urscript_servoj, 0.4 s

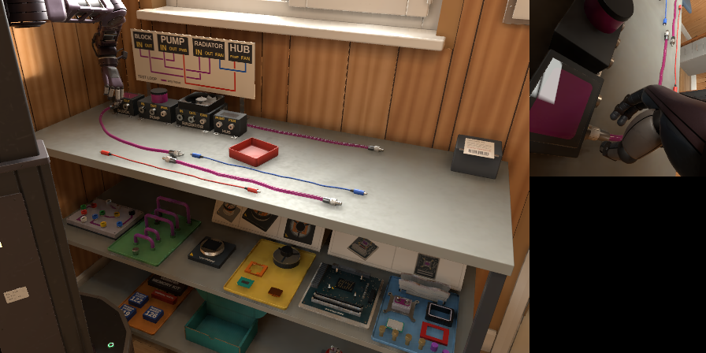R joints 81 52 -121 56 -66 78 -19, 456 -405 63, 25 26 -93, -94 -18 -30, 30, tips 13 18 104, 20 61 105, 5 61 105, -8 34 55, -18 33 50. Torso joints 695. Base. Camera -1130 -87 592, 75 -45 -48, -51 -86 2
servoj([1.4218, 0.9038, -2.1140, 0.9692, -1.1452, 1.3538, -0.3367])
rq_move(159)
set_thumb([0.013, 0.018, 0.104])
set_index([0.020, 0.061, 0.105])
set_middle([0.005, 0.061, 0.105])
set_ring([-0.008, 0.034, 0.055])
set_little([-0.018, 0.033, 0.050])
set_torso([0.695])
set_base([0.000, 0.000, 0.0000])

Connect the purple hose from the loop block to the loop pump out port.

servoj([1.5595, 1.0063, -2.1477, 1.2285, -1.2001, 1.3748, -0.1844])
set_middle([0.005, 0.062, 0.105])
set_base([0.000, 0.000, 0.0003])
